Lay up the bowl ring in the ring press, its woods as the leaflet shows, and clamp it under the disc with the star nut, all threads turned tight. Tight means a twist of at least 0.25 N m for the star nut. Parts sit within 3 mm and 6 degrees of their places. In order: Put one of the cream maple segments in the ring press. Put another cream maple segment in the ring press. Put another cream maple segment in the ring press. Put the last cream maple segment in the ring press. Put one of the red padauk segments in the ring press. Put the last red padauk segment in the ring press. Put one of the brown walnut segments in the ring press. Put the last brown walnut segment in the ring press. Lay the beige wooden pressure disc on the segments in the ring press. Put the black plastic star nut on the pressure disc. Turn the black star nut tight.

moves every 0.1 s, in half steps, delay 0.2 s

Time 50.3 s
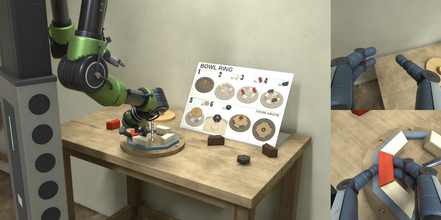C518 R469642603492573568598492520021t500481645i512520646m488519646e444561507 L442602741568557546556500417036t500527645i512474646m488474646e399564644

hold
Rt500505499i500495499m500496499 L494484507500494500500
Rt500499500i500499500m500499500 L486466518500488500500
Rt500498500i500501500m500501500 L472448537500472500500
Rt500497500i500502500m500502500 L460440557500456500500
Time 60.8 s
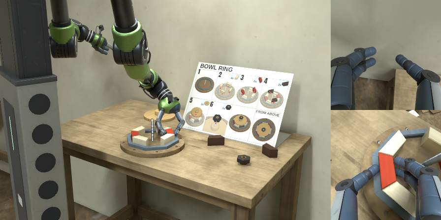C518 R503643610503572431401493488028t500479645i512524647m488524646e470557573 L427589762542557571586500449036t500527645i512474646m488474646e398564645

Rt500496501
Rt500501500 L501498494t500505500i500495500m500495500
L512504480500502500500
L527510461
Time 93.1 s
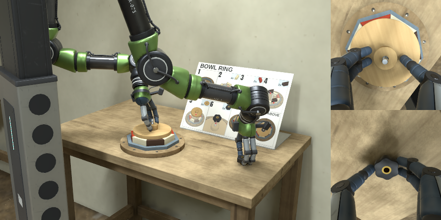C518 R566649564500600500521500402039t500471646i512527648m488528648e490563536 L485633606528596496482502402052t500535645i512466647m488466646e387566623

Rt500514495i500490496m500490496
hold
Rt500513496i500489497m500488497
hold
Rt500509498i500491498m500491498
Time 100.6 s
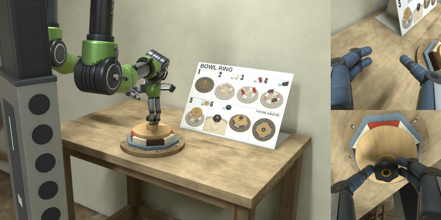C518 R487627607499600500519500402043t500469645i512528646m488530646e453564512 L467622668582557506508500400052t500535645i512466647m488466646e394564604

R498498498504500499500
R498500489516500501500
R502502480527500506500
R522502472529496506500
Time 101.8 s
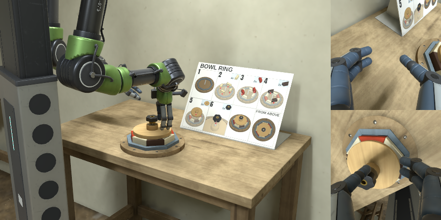C518 R496627596495598517528518406050t500466645i512533646m488533646e440561511 L468622669582558506507500400052t500535645i512466647m488466646e394564604

R451500547498480500500t500498501
R482500566500482500500t500495500
R514500572500482500500t500492501
R544500562502484500500t500491501
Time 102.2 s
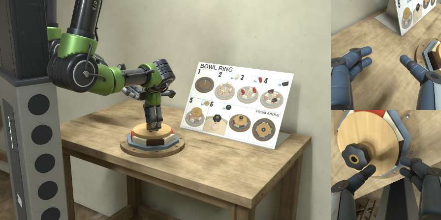C518 R484628594493599516538517409043t500473645i512533646m488533646e440560505 L467621668582557506508500400052t500535645i512466647m488466646e394564604

R574498548502484498500t500493501
R581500513500486500500
R574500478500486500500t500504499
R551500449500484500500t500507499
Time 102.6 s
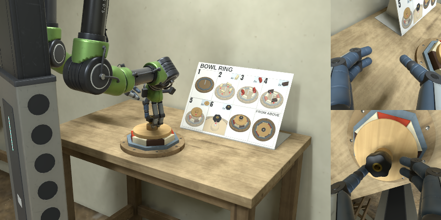C518 R487628604492598515548518414057t500459646i512533646m488533646e448564513 L467622668582557506508500400052t500535645i512466647m488466646e394564604

R523500429500484500500t500509499
R484500427498482502500t500511499
R447502438498480502500t500509499
R428502473498480500500
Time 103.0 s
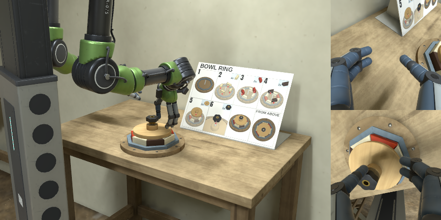C518 R499628600491598516554518418056t500460646i512533646m488533646e449565520 L468622669582557506508500400052t500535645i512466647m488466646e394564604

R431500510498480500500t500498500
R452500545500482500500t500497501
R474500566500482500500t500494501
R507500573500482500500t500492501
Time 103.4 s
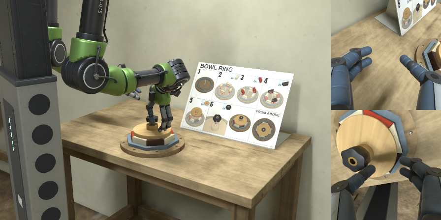C518 R491628593489598514561518423044t500472644i512533646m488533646e444563515 L467621667582557506508500400052t500535645i512466647m488466646e394564604

R540500572500484500500t500492501
R567500551500484500500t500497501
R576500518500484500500
R572500480500484500500t500505500
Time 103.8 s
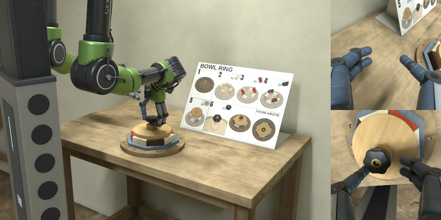C518 R487628603488598512571517431055t500461645i512533646m488533646e452565519 L467622668582557506508500400052t500535645i512466647m488466646e394564604

R557500452500484500500t500508499
R524500431500484500500t500511499
R488500422498482502500t500512499
R450502437498480502500t500507499
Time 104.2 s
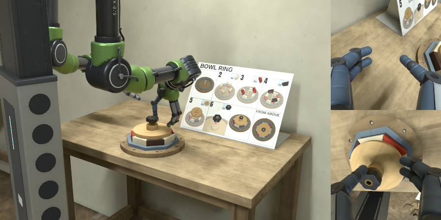C518 R499628606487598512576518438060t500456646i512533646m488533646e458566527 L468622669582557506508500400052t500535645i512466647m488466646e394564604

R431500467498480500500t500499500
R431500508498480500500
R444500542500482500500t500494501
R472502566500482500500t500492501
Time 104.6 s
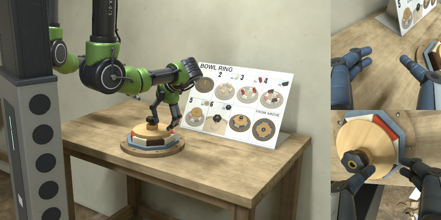C518 R495628595485598510582518445044t500472644i512533646m488533646e453566523 L467622667582557506508500400052t500535645i512466647m488466646e394564604

R501500576500484500500t500492501
R535500570500484500500t500494501
R559500551500484500500
R572500519500484500500t500503500
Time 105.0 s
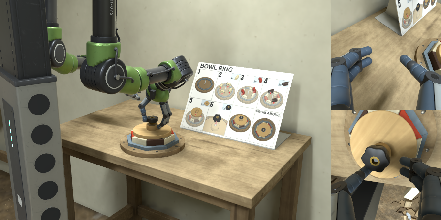C518 R487628602484598508587518454054t500462645i512533646m488533646e457566525 L467622668582557506508500400052t500535645i512466647m488466646e394564604

R572498488500484500500t500506500
R554498456500484500500t500510500
R529500428500482500500t500514499
R491500412498480502500t500513499
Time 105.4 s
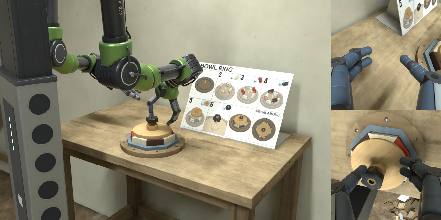C518 R497629610484598507591518463062t500455646i512533646m488533646e465567534 L467622669582557506508500400052t500535645i512466647m488466646e394564604

R455502419498478500500i500497501m500497501
R431500459497480493500t500501500i500498500m500498500
R422498502497482487500t500505499i500494500m500494500
R433494546494482478500t500498500i500498500m500498500
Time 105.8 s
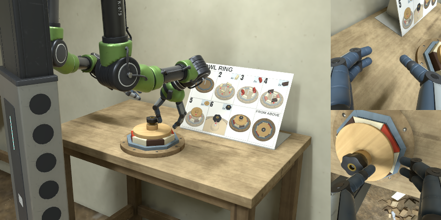C518 R499629598483598506594518471045t500471645i512533646m488533646e462567531 L468622668582557506507500400052t500535645i512466647m488466646e394564604

R449490569493484474500
R471490559496488479500t500495501i500501500
R488492538499494487500
hold
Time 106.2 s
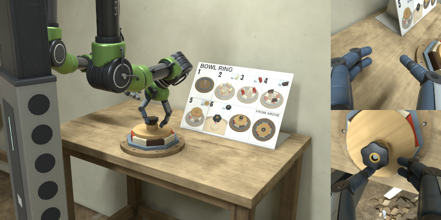C518 R487628601493600501598507481042t500470645i512529646m488529647e460566527 L467622668582557506508500400052t500535645i512466647m488466646e394564604

hold
hold
hold
Rt500501500
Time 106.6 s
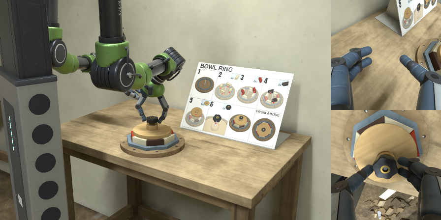C518 R486627607498600500599502484044t500468646i512530646m488529647e461567529 L467622668582557506508500400052t500535645i512466647m488466646e394564604

R505500497500500498500
R515500495
R522500502
R525500517500500498500
